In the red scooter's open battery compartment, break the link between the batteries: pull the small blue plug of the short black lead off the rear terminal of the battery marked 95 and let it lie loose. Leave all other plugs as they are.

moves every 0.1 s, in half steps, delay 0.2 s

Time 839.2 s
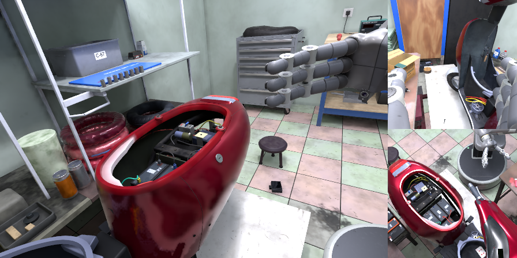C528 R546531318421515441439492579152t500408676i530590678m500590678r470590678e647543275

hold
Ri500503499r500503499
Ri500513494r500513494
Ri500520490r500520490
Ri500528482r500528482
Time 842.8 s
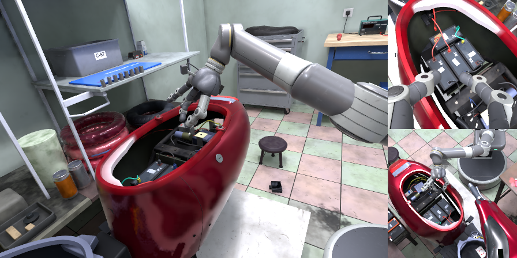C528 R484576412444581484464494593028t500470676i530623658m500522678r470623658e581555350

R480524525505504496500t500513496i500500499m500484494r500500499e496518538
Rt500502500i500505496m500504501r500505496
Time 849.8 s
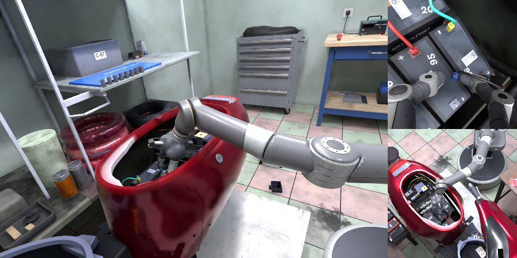C528 R456628414450586511470471591023t500476675i530621660m500522678r470620661e571586353

Rt500497501i500502498
R503502501r500504496
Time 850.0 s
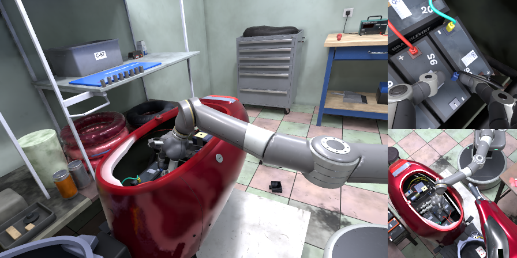C528 R456628414450586510470471591023t500476675i530623659m500522678r470619662e571586353

R509500505r500502498
R515498511
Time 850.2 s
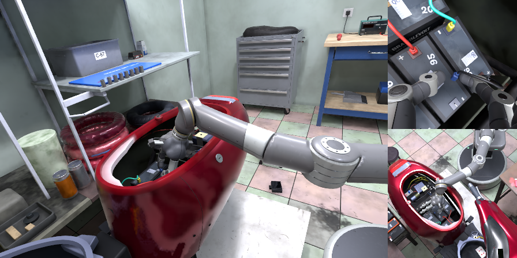C528 R456628414450586510470471591023t500476675i530624658m500522678r470623659e571586353

R520494513
R522490513t500498501
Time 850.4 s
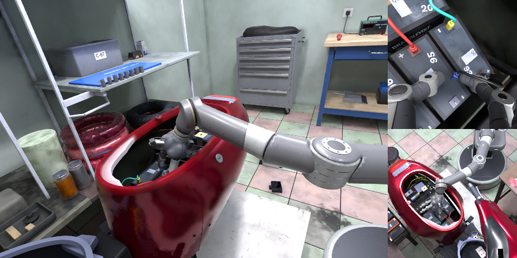C528 R457628415450586510470471591024t500475676i530624657m500522678r470624657e571586352

R522480513t500501500
R520470513
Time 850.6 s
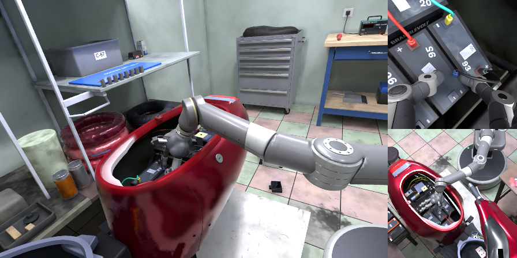C528 R459628417450586510470471591026t500474676i530624657m500522678r470625657e571586350

R517456510496500500500e503480512
R516444508494498500500t500497499m500505500e504472520
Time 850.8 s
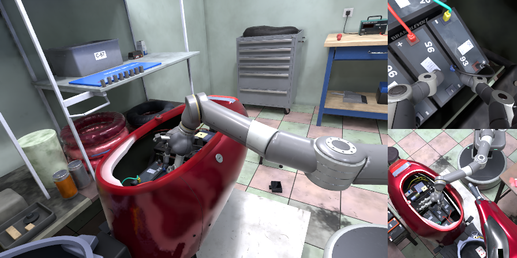C528 R462625418450586510470471591026t500473676i530624657m500522678r470625657e571584349

R524432512489498500500t500488499m500513500e510460524
R534422510487500499500t500483500m500517501e511454526
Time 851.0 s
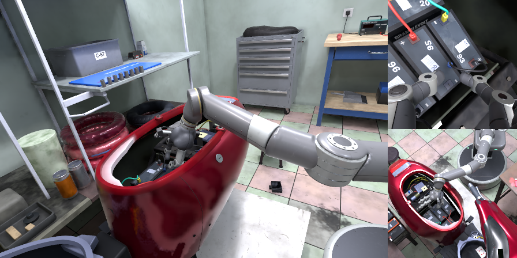C528 R464620419450586509470473591025t500474676i530625657m500523678r470625657e572582349

R543418511487500499500m500514500
R545420510487498499500
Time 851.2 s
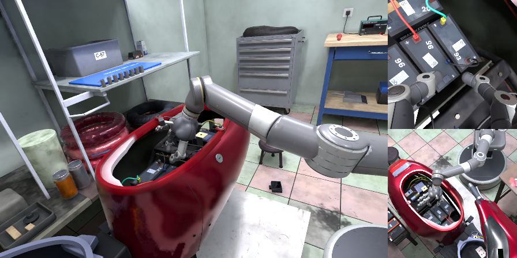C528 R467612420449586505469477592038t500469676i530625657m500530678r470625657e572578352

R545422510485498500500t500496500
R542422509485500500500
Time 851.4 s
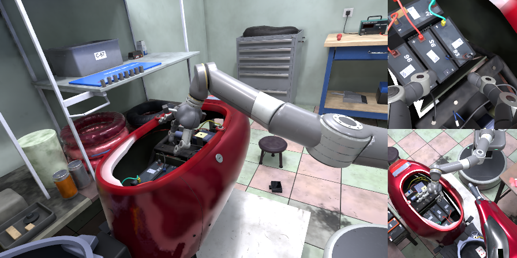C528 R472603421449586501469481593056t500460676i530625657m500539678r470625657e574572354

R533432506489500500500e515466531
R521448504491498499500
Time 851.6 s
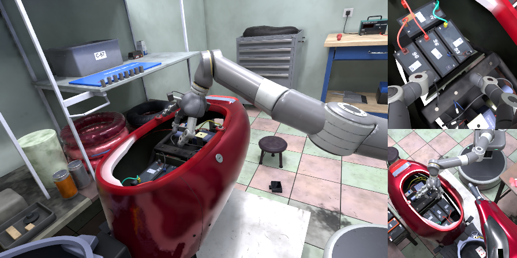C528 R476594422449586496469486594059t500458676i530625657m500540678r470625657e576566356

R510472503
hold
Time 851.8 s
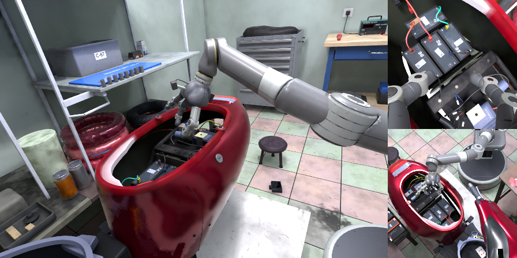C528 R480587423449586492469490594060t500458676i530625657m500541678r470625657e578562359

hold
hold
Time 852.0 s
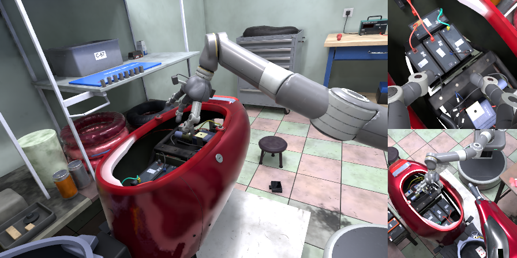C528 R481584423449586491468491594060t500457676i530625657m500541678r470625657e579560362

hold
hold
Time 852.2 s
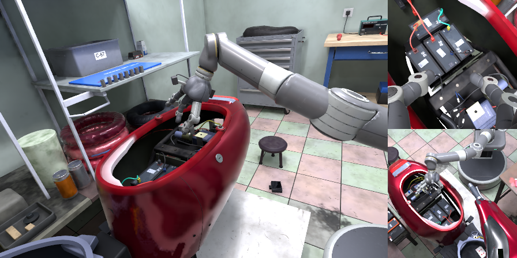C528 R480585423449586491468491594060t500457676i530625657m500541678r470625657e579560362

hold
hold
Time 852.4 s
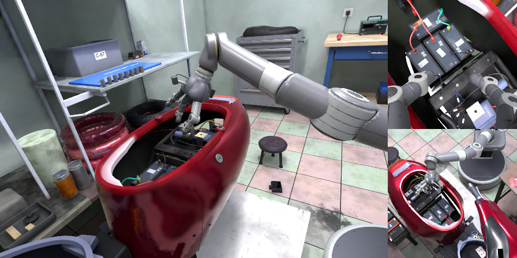C528 R481585423449586491468491594060t500457676i530625657m500541678r470625657e579560362

hold
hold
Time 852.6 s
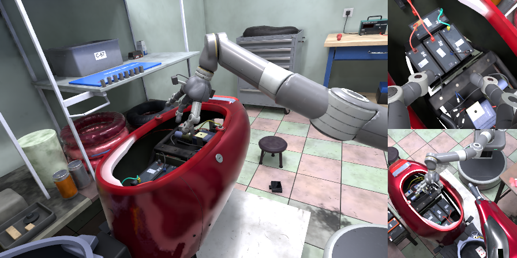C528 R481585423449586491468492594060t500457676i530625657m500541678r470625657e579560362

hold
hold
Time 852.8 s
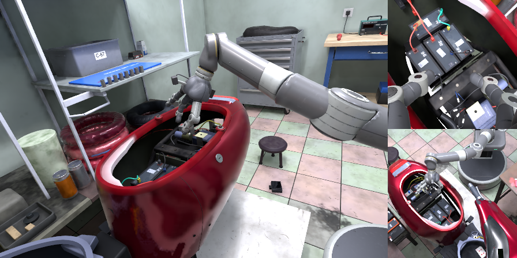C528 R481585423449586491468492594060t500457676i530625657m500541678r470625657e579560362

done
